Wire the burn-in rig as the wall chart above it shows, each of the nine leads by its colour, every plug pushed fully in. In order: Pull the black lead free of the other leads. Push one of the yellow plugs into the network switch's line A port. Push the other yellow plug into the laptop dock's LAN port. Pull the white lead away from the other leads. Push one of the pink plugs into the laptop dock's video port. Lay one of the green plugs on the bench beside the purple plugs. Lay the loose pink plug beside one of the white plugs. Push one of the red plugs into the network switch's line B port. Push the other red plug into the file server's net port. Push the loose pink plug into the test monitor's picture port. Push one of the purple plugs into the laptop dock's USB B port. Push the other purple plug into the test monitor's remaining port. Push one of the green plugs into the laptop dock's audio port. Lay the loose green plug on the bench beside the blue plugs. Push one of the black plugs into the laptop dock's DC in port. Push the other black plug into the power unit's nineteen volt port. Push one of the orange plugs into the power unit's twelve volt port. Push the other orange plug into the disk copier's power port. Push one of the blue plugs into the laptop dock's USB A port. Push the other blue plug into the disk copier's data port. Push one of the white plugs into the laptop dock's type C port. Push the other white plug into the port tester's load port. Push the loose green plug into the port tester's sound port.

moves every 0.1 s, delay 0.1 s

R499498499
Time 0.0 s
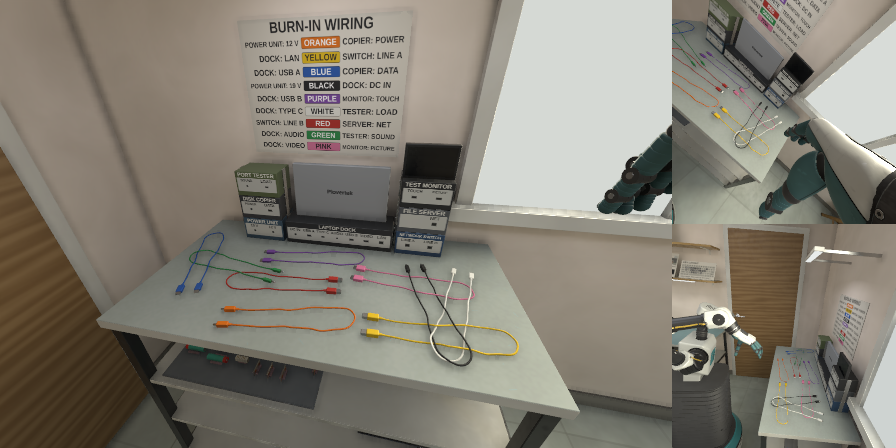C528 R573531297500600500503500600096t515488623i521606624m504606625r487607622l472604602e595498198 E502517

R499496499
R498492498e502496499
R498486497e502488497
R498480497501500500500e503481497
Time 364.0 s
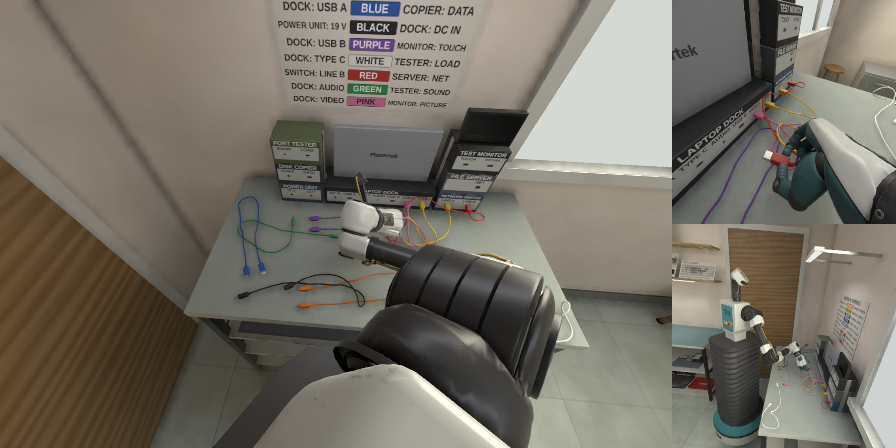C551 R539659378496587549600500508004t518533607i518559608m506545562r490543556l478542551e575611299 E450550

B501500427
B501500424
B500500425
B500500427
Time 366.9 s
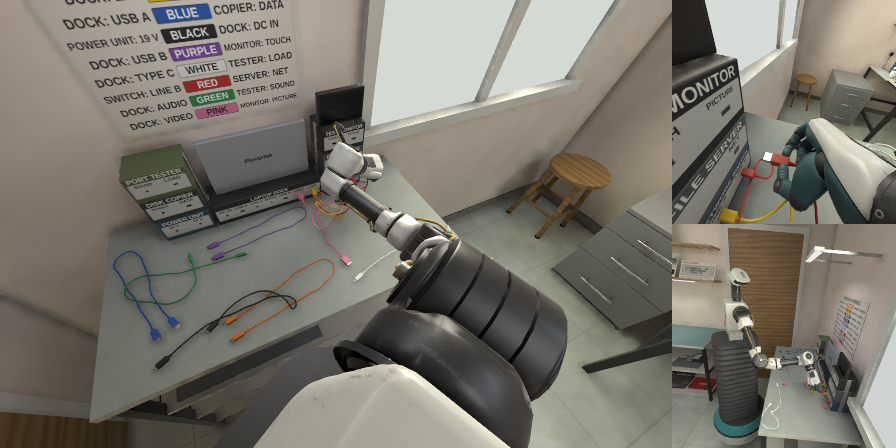C551 R524644421486588546593496536004t516533607i518559609m506545562r490543556l478542551e548612319 E450550

R494504512501497500500
R497502504
R499499500
hold
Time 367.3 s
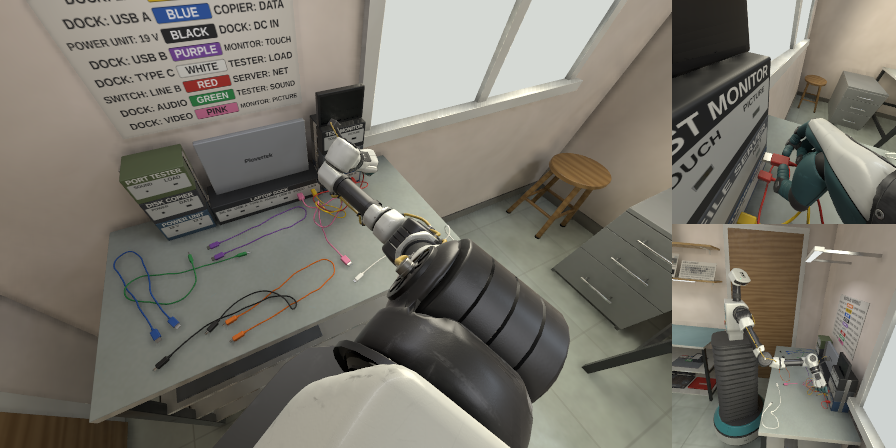C551 R521646428484588546591496541004t516533607i518559609m506545562r490543556l478542551e541612322 E450550

hold
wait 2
R501498498
R501498497
hold
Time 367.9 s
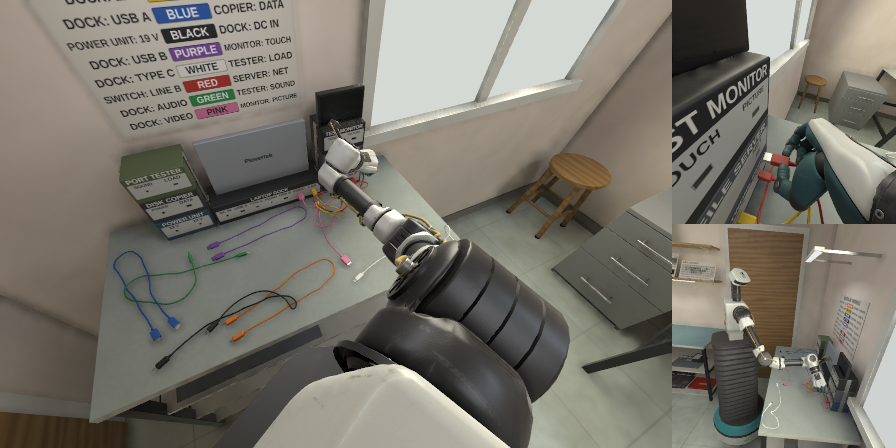C551 R522646427484587546591496541004t516533607i518559609m506545562r490543556l478542551e541612322 E450550

hold
hold
R500498502501501501500
R500499505502502501500
R498499506501502501500
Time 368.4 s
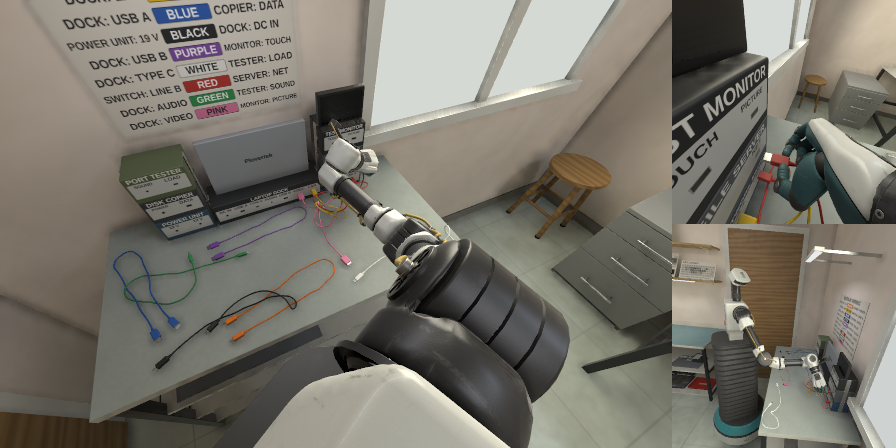C551 R522646428483587546591496540004t516533607i518559609m506545562r490543556l478542551e541612322 E450550

R497498505
R497497505
R498498504
R499498501
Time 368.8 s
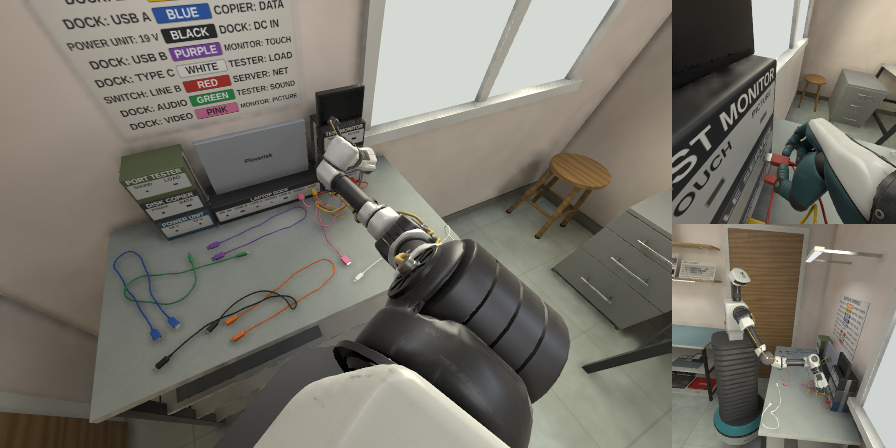C551 R521646431483587547592496539004t516533607i518559609m506545562r490543556l478542551e537611323 E450550

hold
hold
hold
R497498502
R495497504
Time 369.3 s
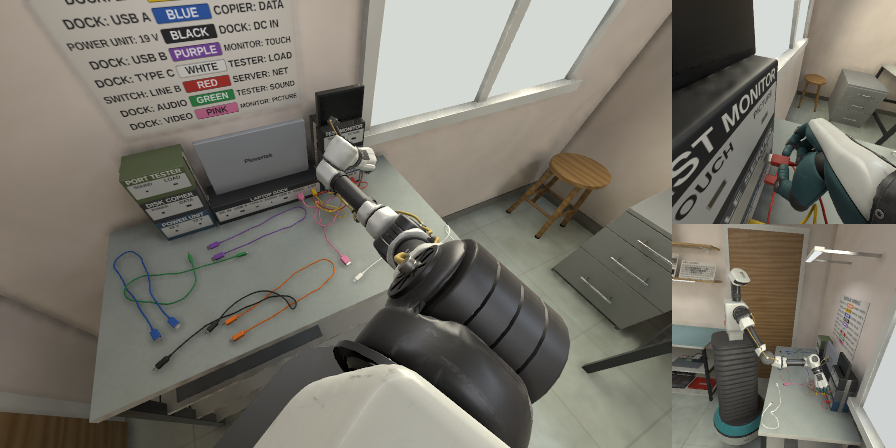C551 R520646431483586547592496539004t516533606i518559609m506545562r490543556l478542551e536611324 E450550

R493497505500499500500
R492497506t504519490i505479483
R492496507
R491496508
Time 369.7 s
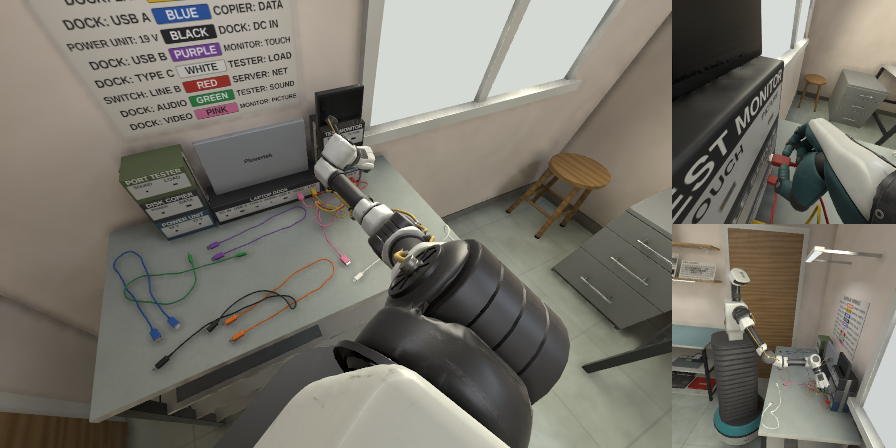C551 R519646433484587547592496539004t515534606i518559608m506545562r490543556l478542551e533610325 E450550

R491497510
R491498511t507520489
hold
Rt507521487i505480487
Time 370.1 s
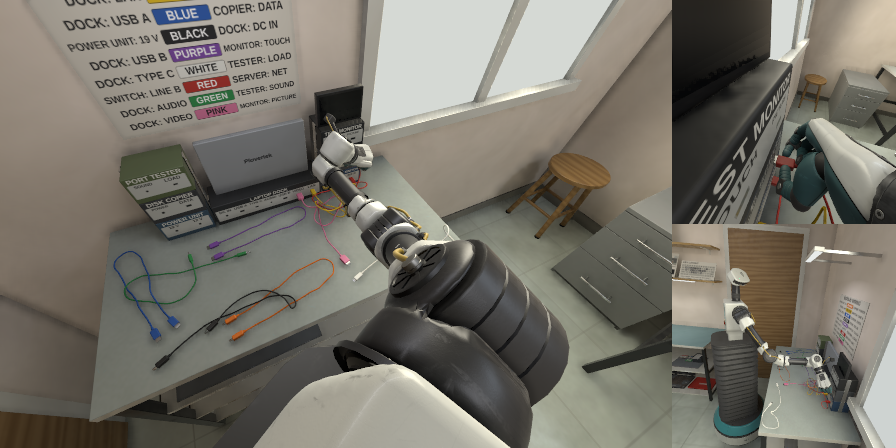C551 R518646436484587547592496539004t513533607i518559608m506545562r490543556l478542551e529609327 E450550

hold
hold
R497498501t503511494i502489494
R500498498t500500499i500499500
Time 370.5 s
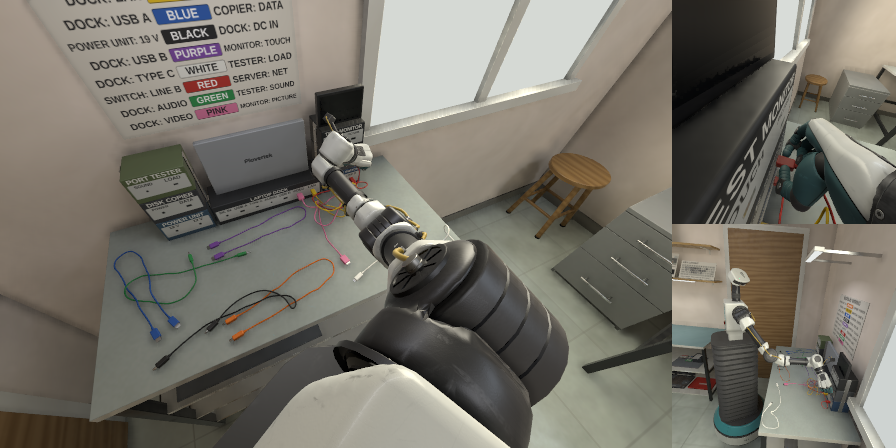C551 R518646436484587547592496539004t513533607i518559608m506545562r490543556l478542551e528609327 E450550

R501498497t500498500i500502500
R500498497499500500500t500495502i500504500
R500497498t501494501i499506499m500499503r500499502l500499501
R500495497t502497499i499506499m500499506r500496503l501498505
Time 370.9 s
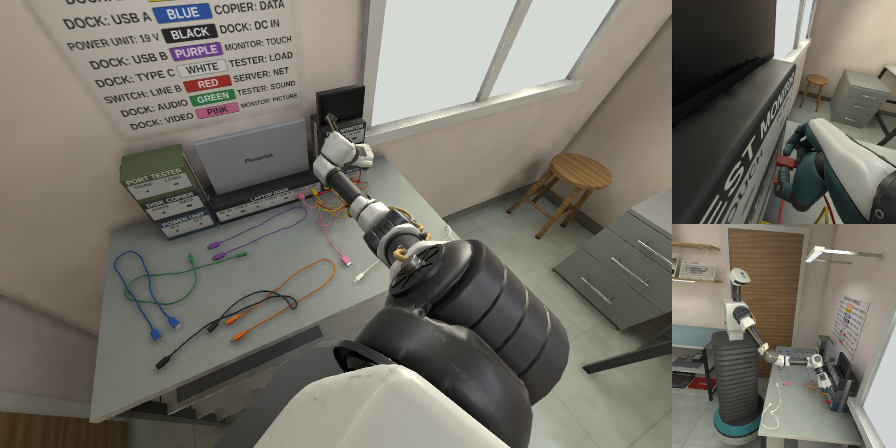C551 R518646435483587547592497539009t513530608i518562608m506545562r490543556l478542551e531610326 E450550

R501492497t503500499i499503500r500499505l500499503
R501488496t503501499m500500506r500499503l501498503
R502483494m500500506r500501505l501498503
R503480490t501497500i500502500
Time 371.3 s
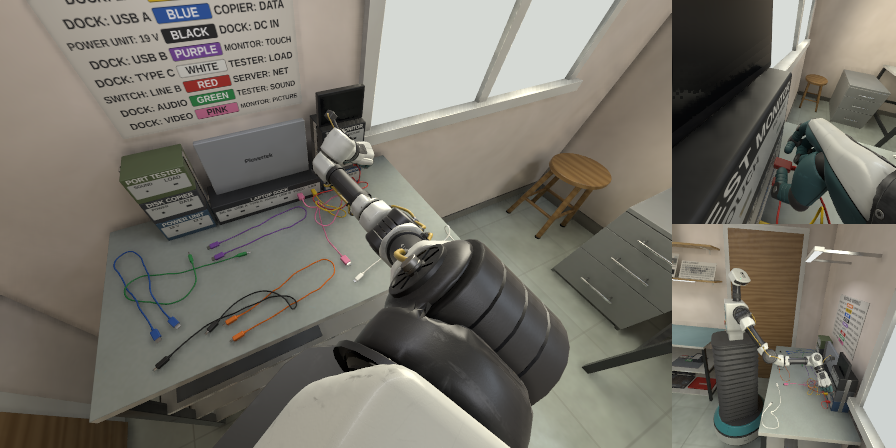C551 R519643434483587547592497539012t517528607i517566608m506544570r490541561l479540556e532609326 E450550

R505483485500502499500t500497500m500500503l500500502
R508489478500505499500i500502500r500500502l500500501
R512496470500508500500l500500501
R515501463500509500500l500500501
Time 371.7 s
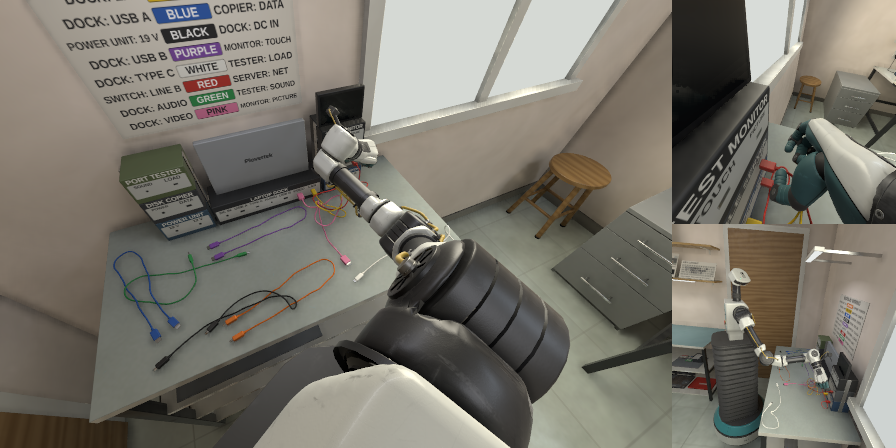C551 R521638427486587548594496535016t517525606i517568608m506544574r490541565l479539558e539610324 E450550

R515508459499512500500r500499501
R514514460499514501500
R510518467500513502500
R507519476500510503500
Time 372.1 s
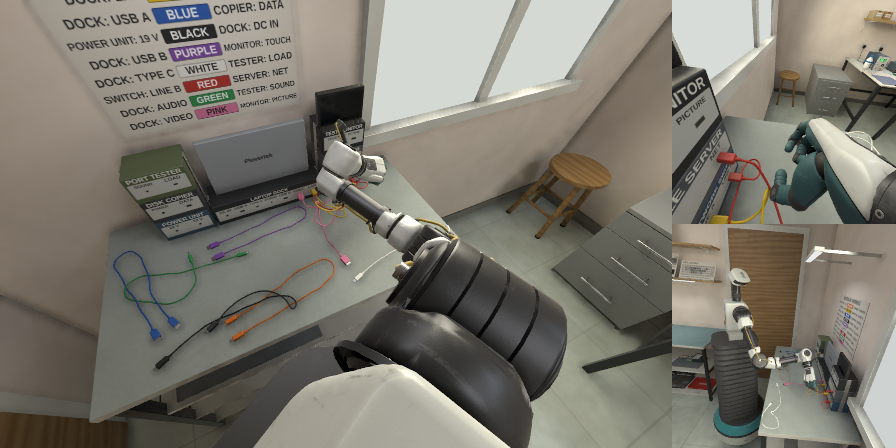C551 R528642411494587549598497518016t517525606i517568608m506544574r490540566l478539559e550612318 E450550

R504516485499507503500
R502511490499505502500
R500505495
hold
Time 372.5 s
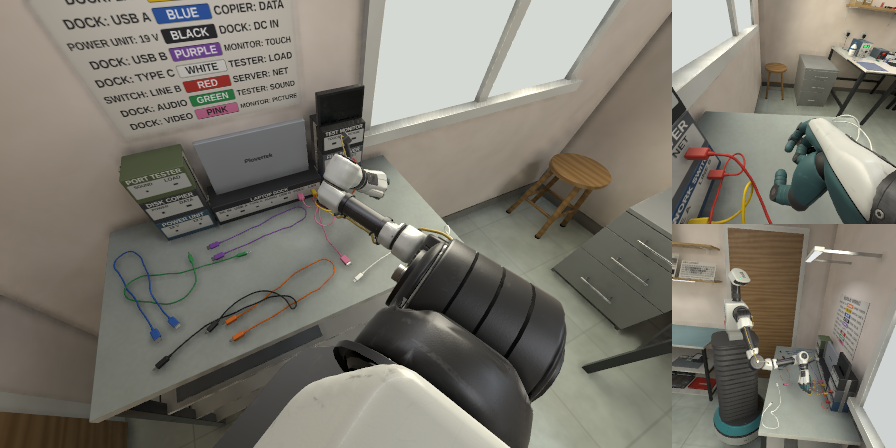C551 R529648405495587549600501508016t517525606i517568608m506544574r490540566l478539559e552615314 E450550

hold
R500498499
hold
B499498500
B497495501
B495492502
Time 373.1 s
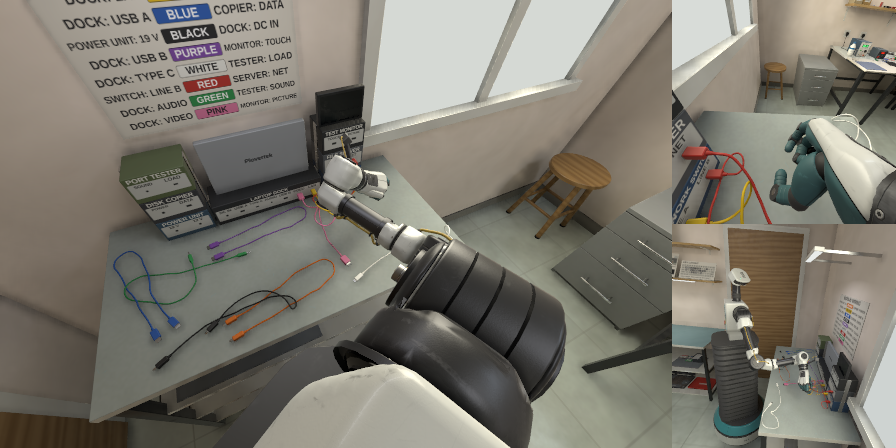C551 R530649405495587549600500508016t517525606i517568608m506544574r490540566l478539559e553615314 E450550

B494489503
B492486503
B490482504
B488479504
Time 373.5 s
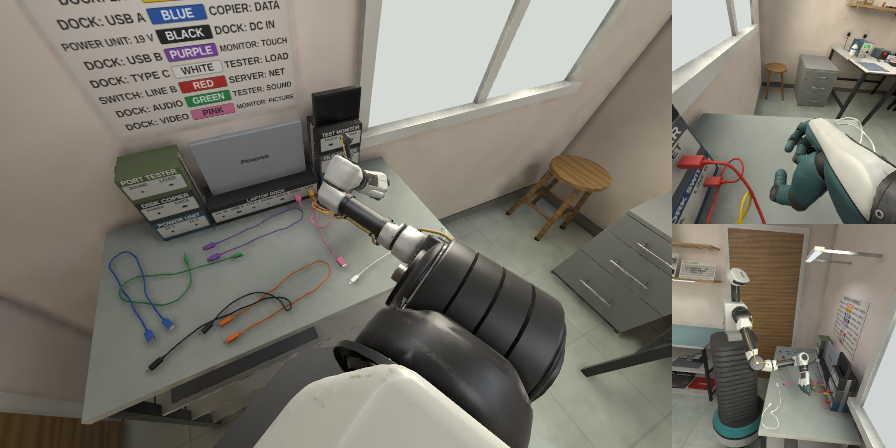C551 R530649406495587549600500508016t517525606i517568608m506544574r490540566l478539559e553615314 E450550

B486476505
B485474506
B484471507
B483469507
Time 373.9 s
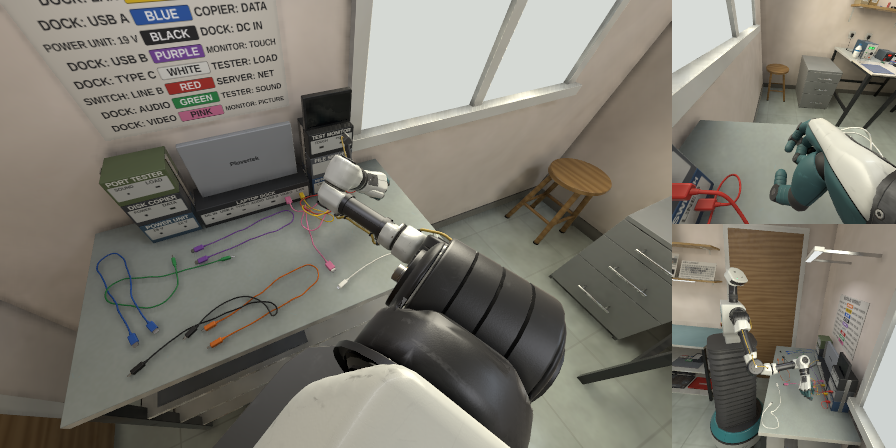C551 R530649406495587549600500508016t517525606i517568608m506544574r490540566l478539559e553615314 E450550

B481467507
B480465508
B479463508
B479463508
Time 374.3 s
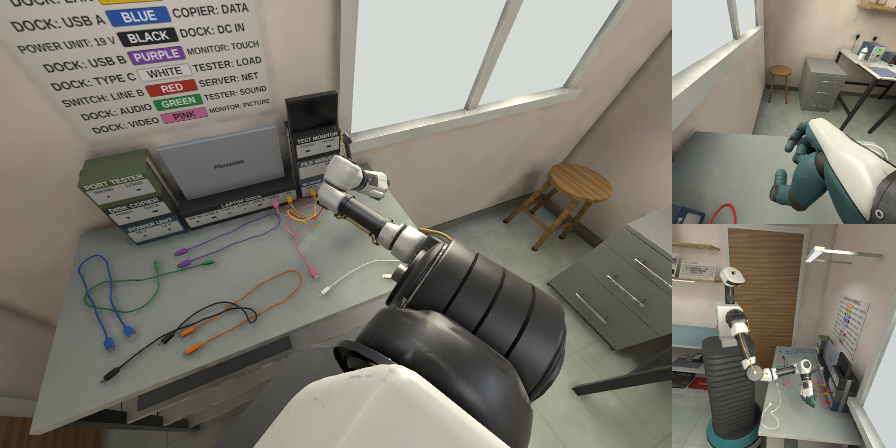C551 R530649405496587549600500508016t517525606i517568608m506544574r490540566l478539559e553615314 E450550

B479461509
B478461509
B478460509
B478460509
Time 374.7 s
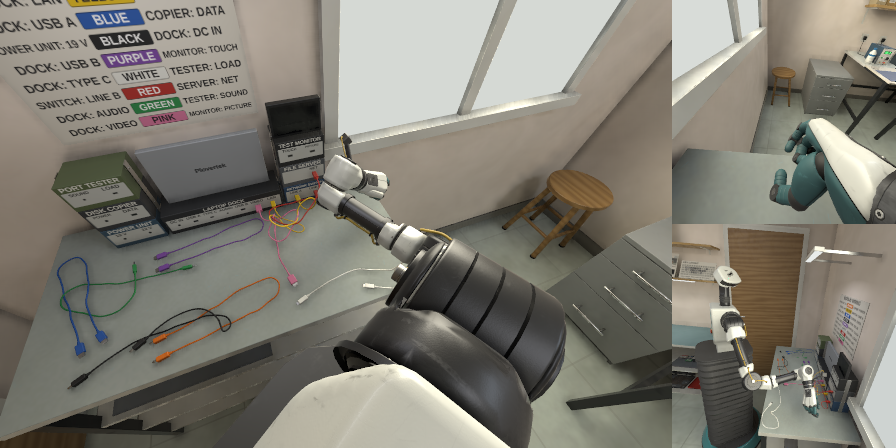C551 R530649405495587549600500508016t517525606i517568608m506544574r490540566l478539559e552615314 E450550

B478460509
B477460509
B478462508
B479462508
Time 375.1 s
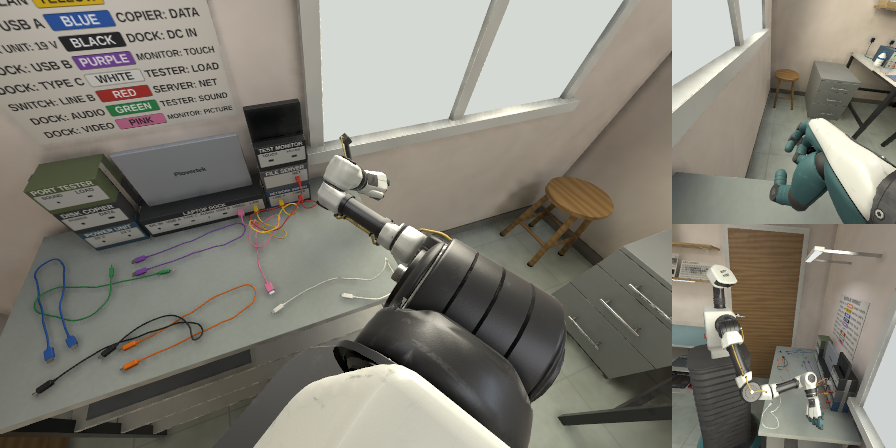C551 R529649405495587549600501508016t517525606i517568608m506544574r490540566l478539559e552615314 E450550

B480463508
B481466508
B481467508
B482469507
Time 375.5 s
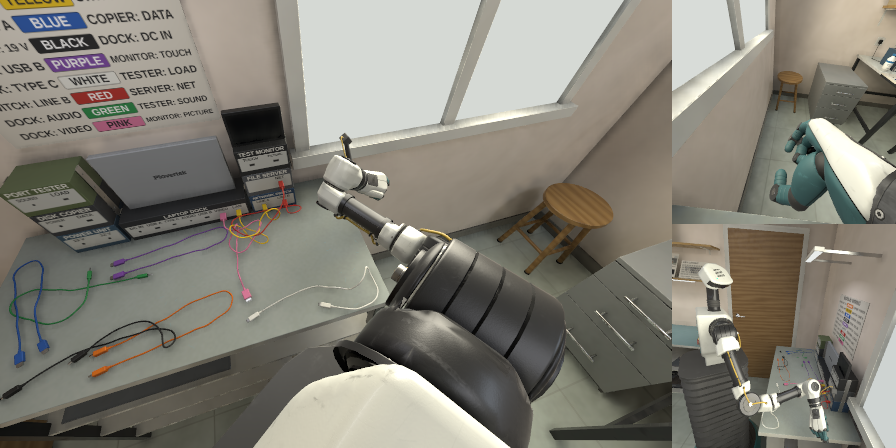C551 R529649405495587549600501508016t517525606i517568608m506544574r490540566l478539559e552615314 E450550

B484472506
B486474506
B487477505
B488480504
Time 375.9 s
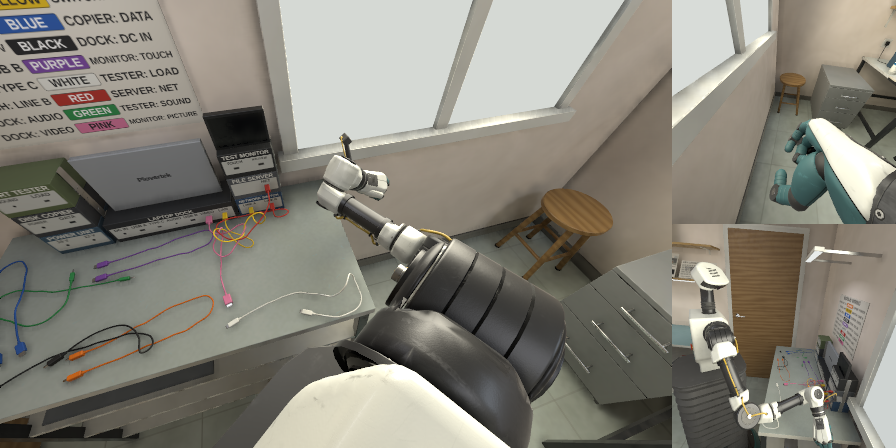C551 R529649405495587549600501508016t517525606i517568608m506544574r490540566l478539559e552615314 E450550

B490482504
B492485504
B494489503
B496493501
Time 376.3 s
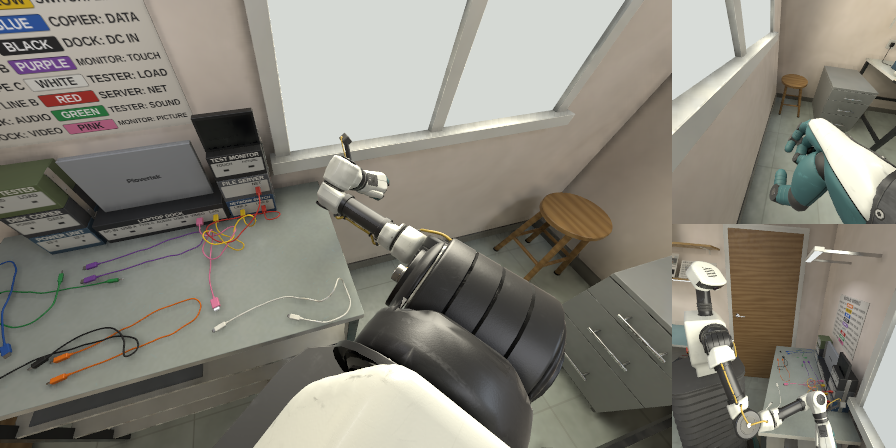C551 R529649405495587549600501508016t517525606i517568608m506544574r490540566l478539559e552615314 E450550

B498496500
hold
hold
hold
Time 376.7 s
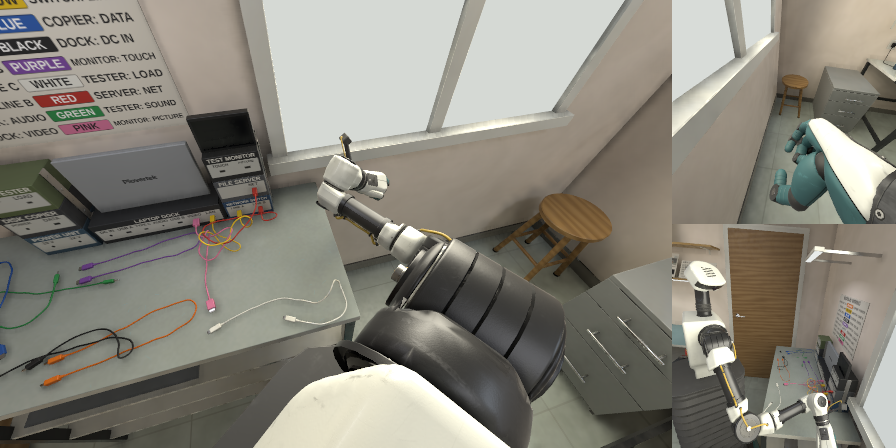C551 R529649405495587549600501508016t517525606i517568608m506544574r490540566l478539559e552615314 E450550

hold
hold
E506500
E528500
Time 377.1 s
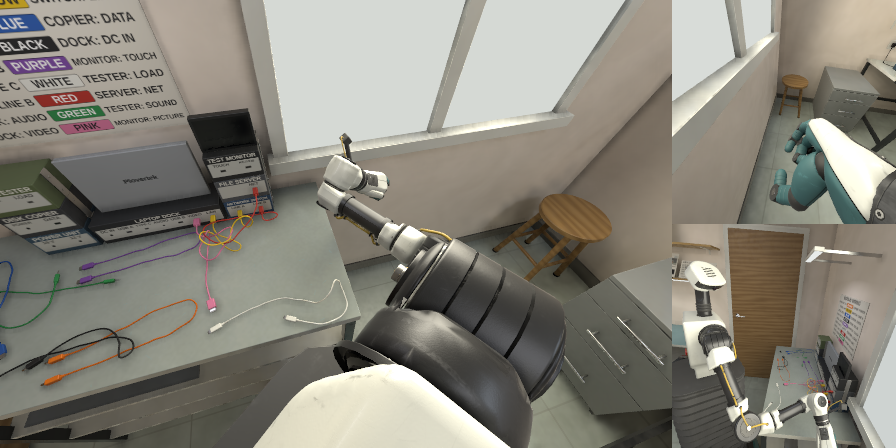C551 R530649405495587549600500508016t517525606i517568608m506544574r490540566l478539559e552615314 E450550

E561501
E595501
E618502
E625502
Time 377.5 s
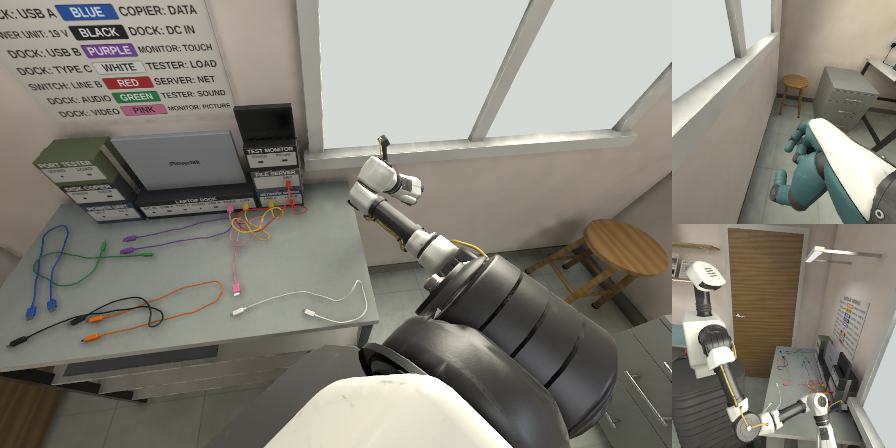C551 R564649396505587549599500488016t517525606i517568608m506544574r490540566l478539559e568615302 E461550

E614502
E586501
hold
hold
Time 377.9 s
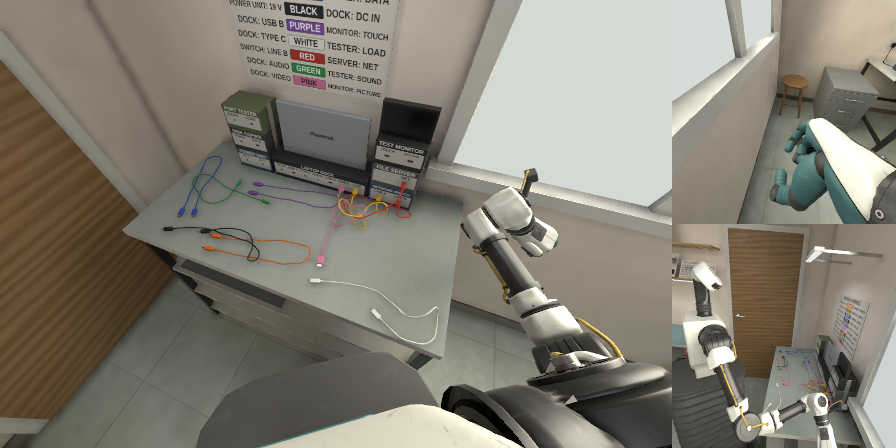C552 R636648347528587541582500443016t517525606i517568608m506544574r490540566l478539559e595615262 E489551

hold
hold
hold
hold
hold
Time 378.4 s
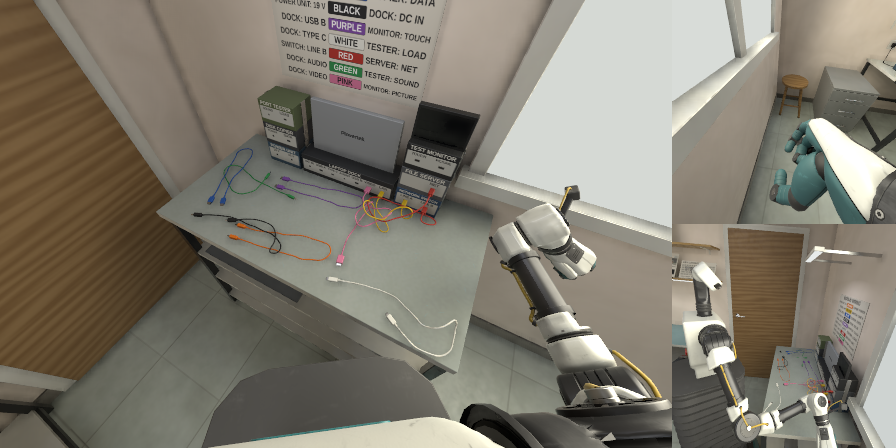C552 R645648336531587539577500437016t517525606i517568608m506544574r490540566l478539559e597615255 E494551

R493499501499496500500
R487499502499492501500
R478499503498486502500
R471498505497481502500
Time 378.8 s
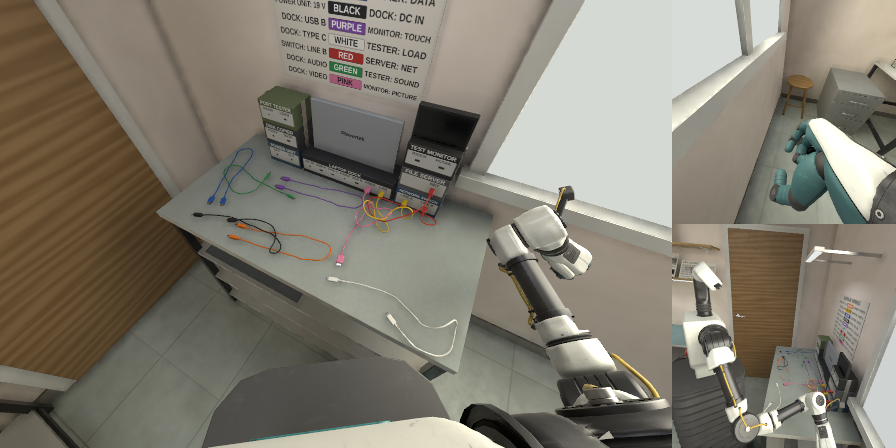C552 R641649337527588540582501443016t517525606i517568608m506544574r490540566l478539559e597615253 E494551

R462499506497475503500
R456500508496471503500
R453500509496470503500
R453500510497470504500
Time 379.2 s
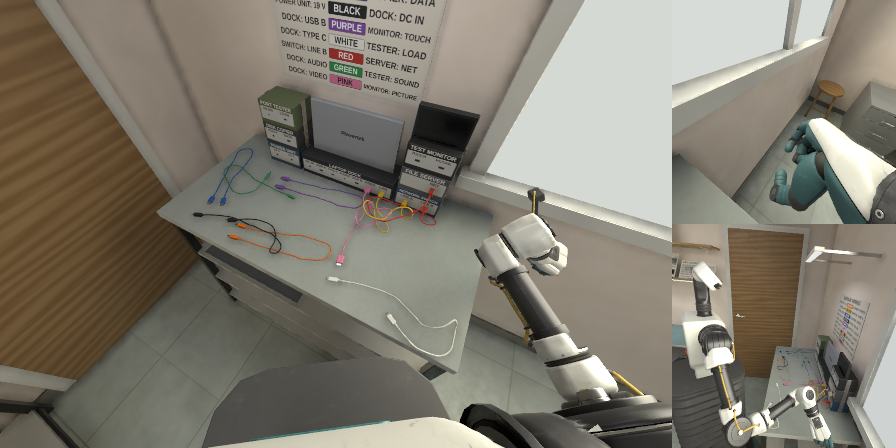C552 R627649339511590542596501472016t517525606i517568608m506544574r490540566l478539559e597617247 E494551

R453500510497469504500
R453501510497469504500
R453500510497470504500
R453500511497470504500
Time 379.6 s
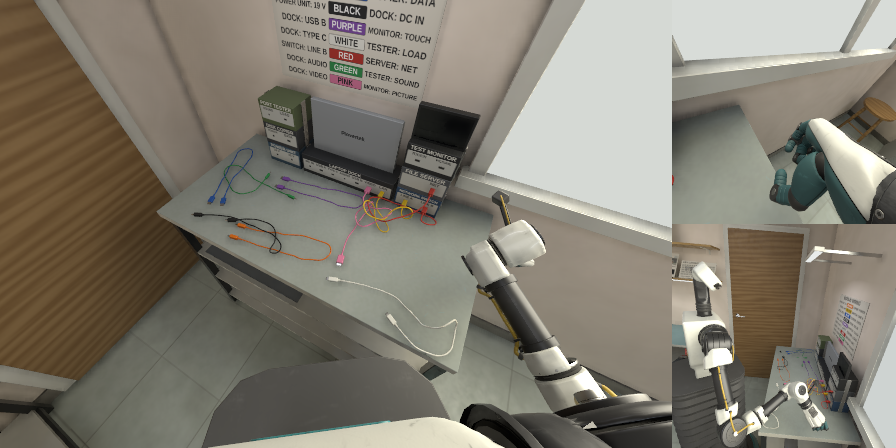C552 R604650344486592536597507521016t517525606i517568608m506544574r490540566l478539559e594620242 E494551

R453500511498469503500
R452501511499469503500
R453500510499469504500
R454501510499470504500
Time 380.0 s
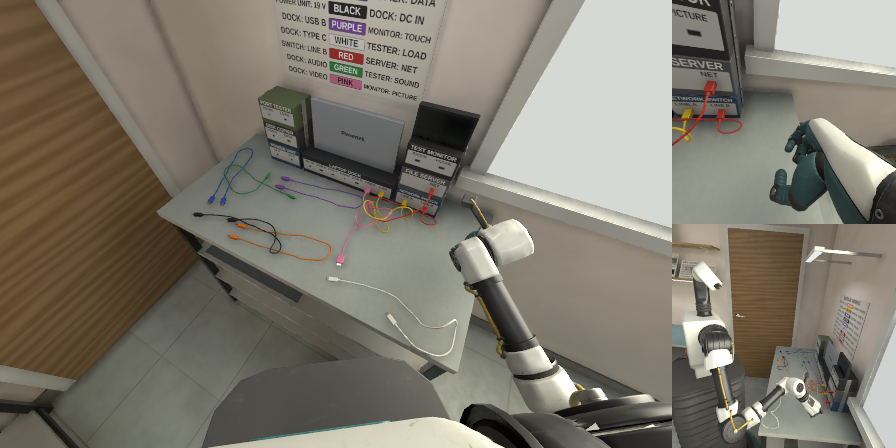C552 R583651348468592522578512561016t517525606i517568608m506544574r490540566l478539559e587624243 E494551

R453501510499469503500
R453501510500469503500
R454501510500469503500
R454502510500469504500
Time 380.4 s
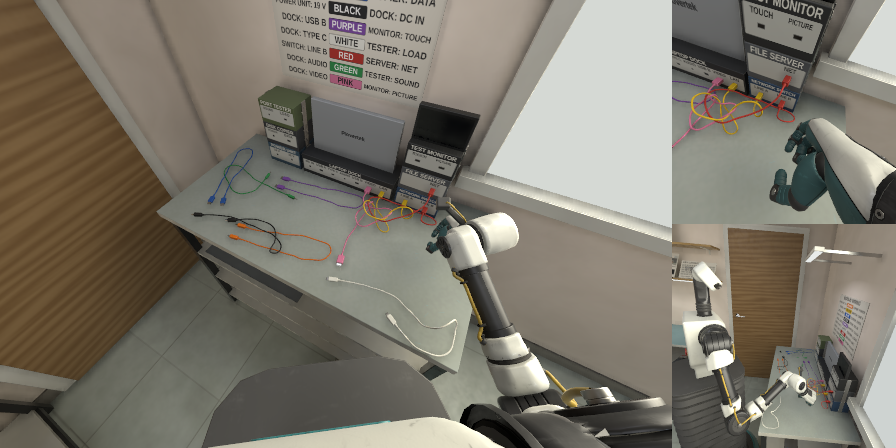C552 R564652351458591504543516589016t517525606i517568608m506544574r490540566l478539559e579628249 E494551

R455502510500469504500
R456503509501470503500
R456503509501470503500
R457504508501469504500
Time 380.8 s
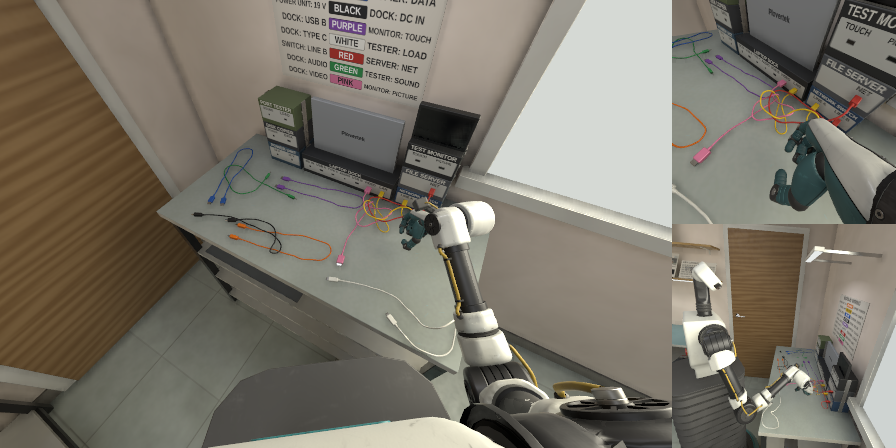C552 R547653354456589487505517598016t517525606i517568608m506544574r490540566l478539559e568630259 E494551

R459504508502470504500
R460505507502470504500
R461506505502470504500
R463508504502470504500
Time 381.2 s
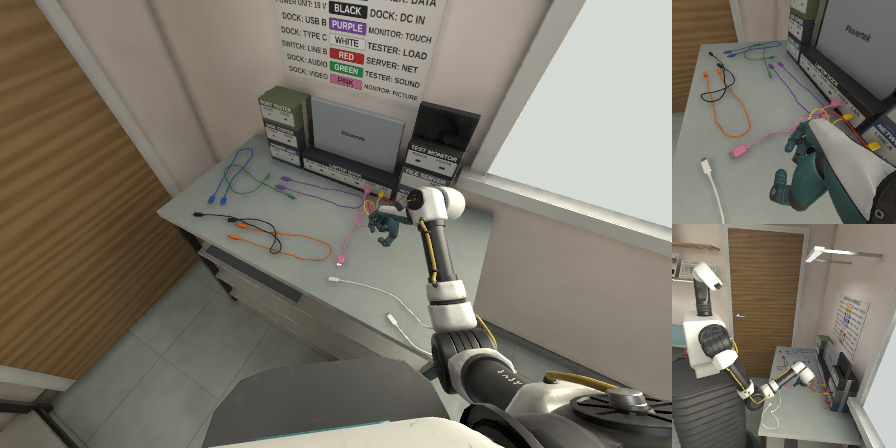C552 R527656357462587468455513588016t517525606i517568608m506544574r490540566l478539559e557627272 E494551

R465509503503470504500
R468510502503470504500
R472512499503471504500
R476514497503472504500
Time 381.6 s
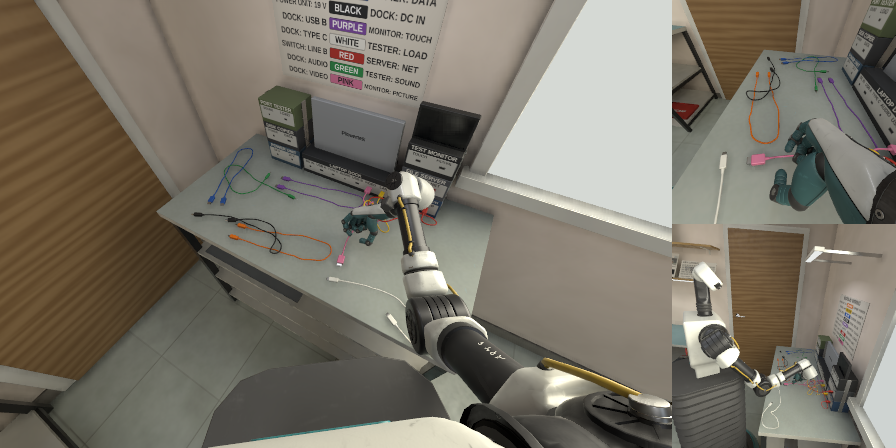C552 R514661358474586456421507561016t517525606i517568608m506544574r490540566l478539559e546620286 E494551

R482514496503476503500
R488512495503480502500
R493508495503486502500
R495504495502491502500
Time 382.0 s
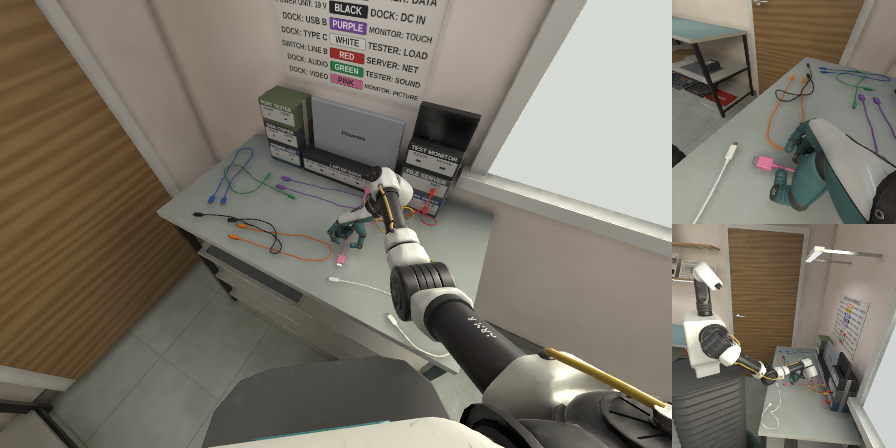C552 R508667356485586452405501531016t517525606i517568608m506544574r490540566l478539559e539611296 E494551

hold
hold
R500499499500500499500
hold
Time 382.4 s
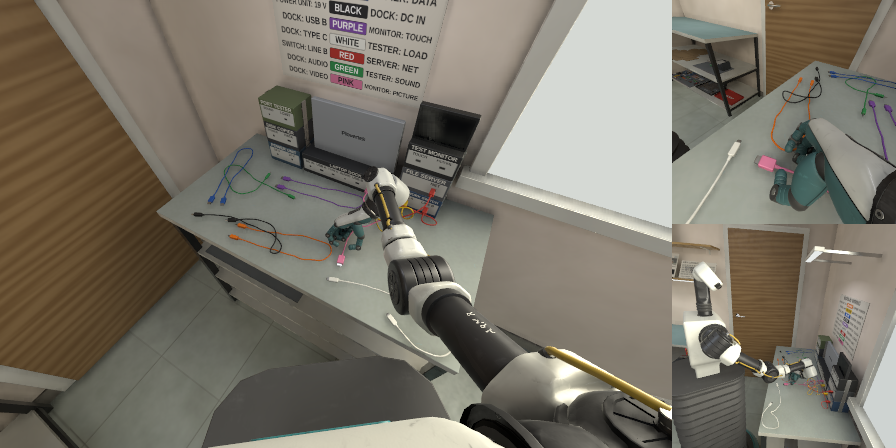C552 R507668356487587452403500526016t517525606i517568608m506544574r490540566l478539559e538609298 E494551

R499498499
R498499497
R496504490
R495510483
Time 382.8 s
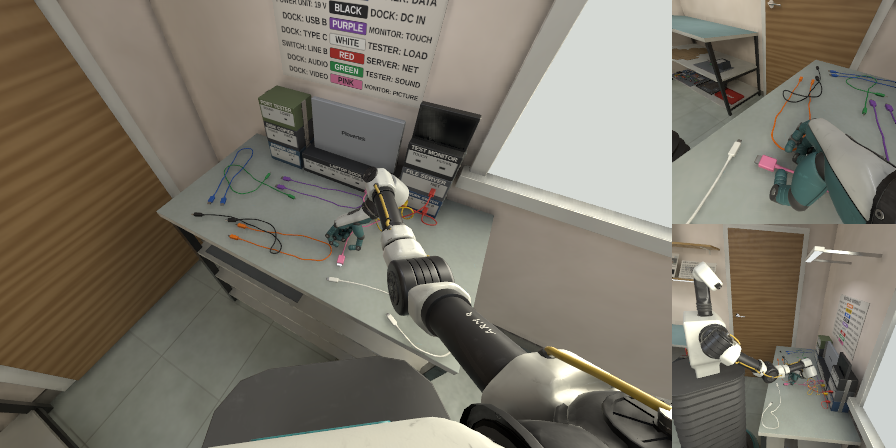C552 R507668355487587452403500526016t517525606i517568608m506544574r490540566l478539559e537609298 E494551

R496512485
R497511492
R498507498
R499505499
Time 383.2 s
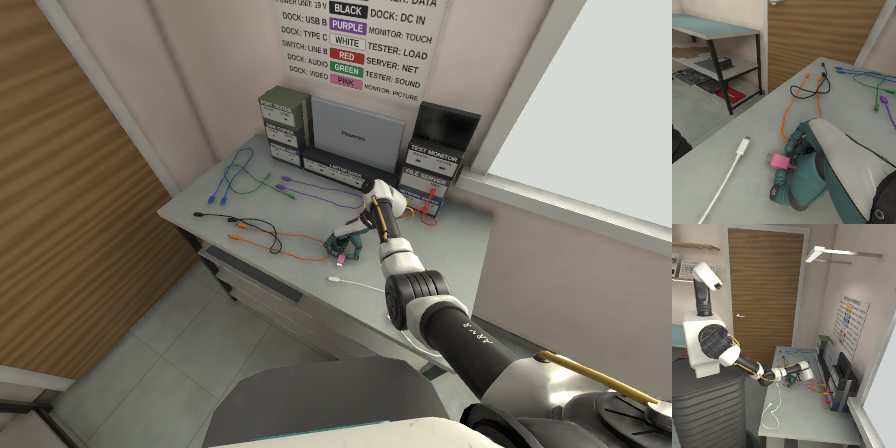C552 R506674351487587452403500526016t517525606i517568608m506544574r490540566l478539559e537613294 E494551

hold
hold
Rt500505500i500495500
R499499499
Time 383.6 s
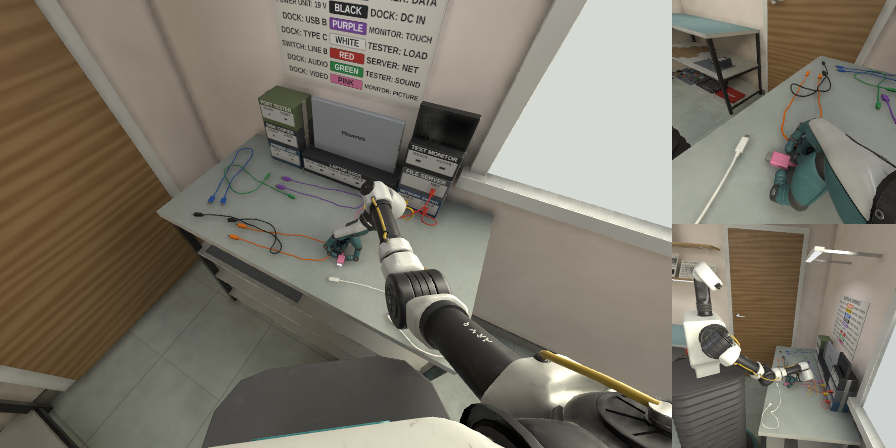C552 R506675351487587452403500526016t517525606i517568608m506544574r490540566l478539559e537613294 E494551

Ri501495500
Ri501495500
Rt501501500i501495500
Rt500501498i500497498
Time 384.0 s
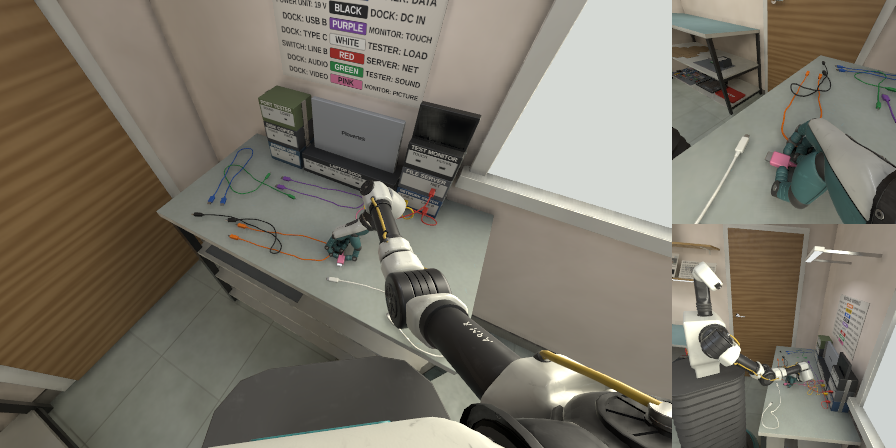C552 R505675351487587452403500526008t517530607i518562608m506544574r490540566l478539559e537613294 E494551

Rt501510495i502490494m500500497r500500498l500501498
Rt502518491i503484490r500500497l501500497
Rt502521489i504480487m500500497r500500497l501501497
Ri503479487m500500497r500500497l501501498
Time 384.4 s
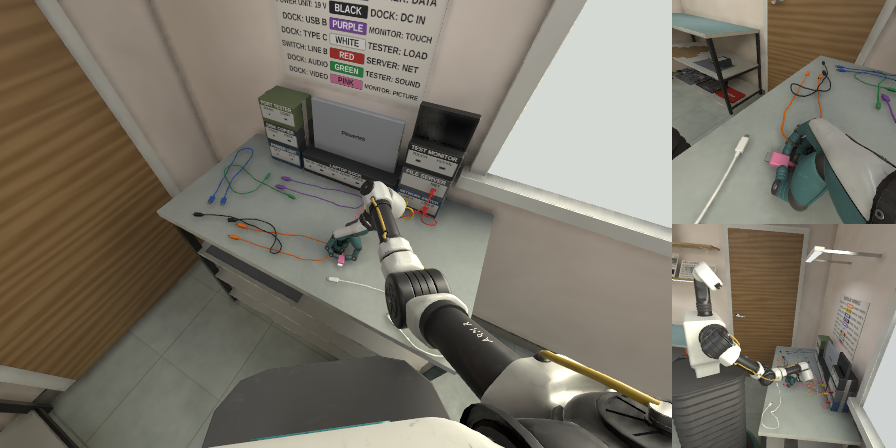C552 R505675351487587452403500526007t517531606i519561608m506544571r490540564l479539557e537613294 E494551

Ri503479487m500500497r500500497l501501498
R500496499t503521488m500500497r500500497l500500498
R500494499i504479486m500500497r500500497l500500498
R499492499
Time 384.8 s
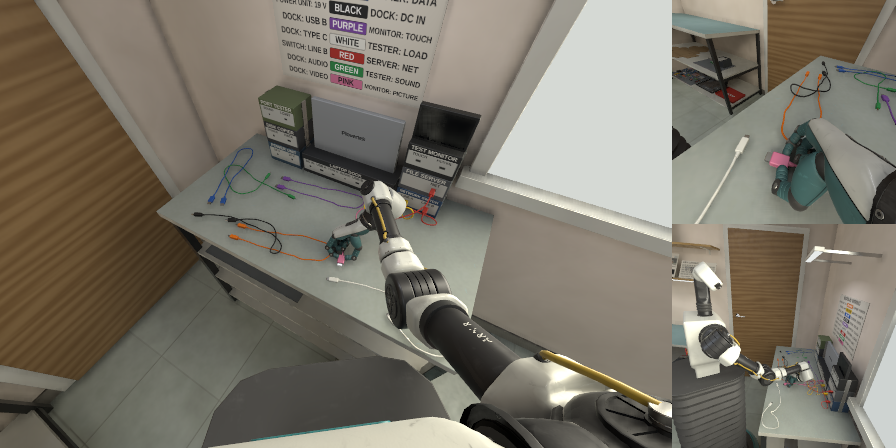C552 R506674351487587452403500526007t518531607i518561609m507544568r490540560l479540554e537613294 E494551

R499491499m500500497r500501497l500501498
R499492499
hold
Rm500501498r499501499l500501499
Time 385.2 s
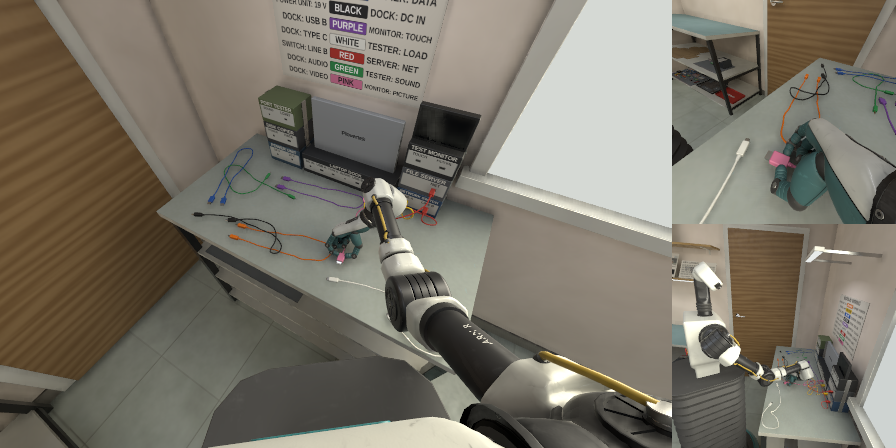C552 R506672351487587452403500526007t519531607i518561609m507544564r490541557l479541552e537614293 E494551

hold
hold
R500495500500503500500t501521488r500502499
R501491500500506499500
R502485500499511498500
